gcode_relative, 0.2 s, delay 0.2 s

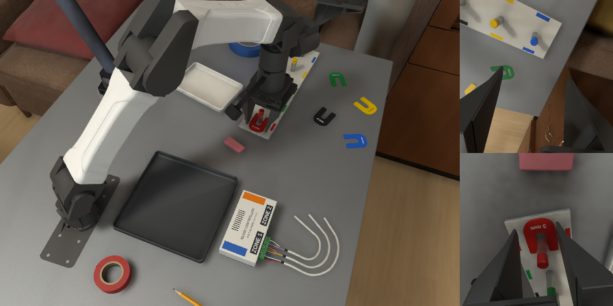R 333 11 23, 1 -1 -100, -98 21 -1, 46. L 398 297 132, 2 -4 -100, -1 100 -4, 75. Camera 411 -508 675, -15 54 -83, 96 29 2

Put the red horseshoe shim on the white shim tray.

T1 G91 G1 X-0.1 Y0.1 Z-0.3 A0.0 B0.0 C0.0 S41.2
